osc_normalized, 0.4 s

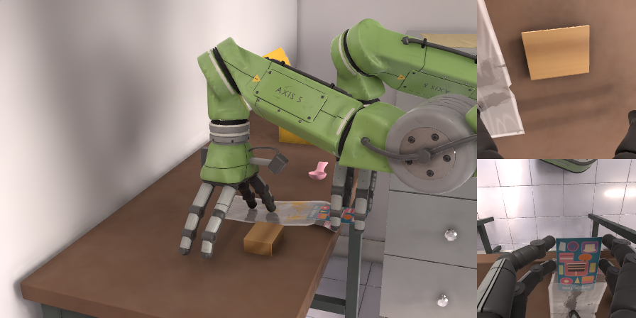R 503 76 800, 0 0 -100, -33 94 0, 58, tips 18 -8 147, 18 66 147, -18 66 147, -18 -8 147. L 618 253 785, -6 8 -99, -20 97 9, 126, tips 18 101 127, 18 -103 129, -18 -103 128, -18 100 130. Base. Camera 138 773 1175, 62 -70 -35, -76 -65 -3

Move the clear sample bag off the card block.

[0.010, 0.004, -0.012, 0.000, 0.000, 0.000, 0.08, 0.000, 0.000, 0.000, 0.000, 0.000, 0.000, 0.000, 0.000, 0.000, 0.000, 0.000, 0.000, 0.007, -0.002, 0.000, 0.000, 0.000, 0.000, -1.00, 0.000, 0.000, 0.000, 0.000, 0.000, 0.000, 0.000, 0.000, 0.000, 0.000, 0.000, 0.000, 0.000, 0.000, 0.000]
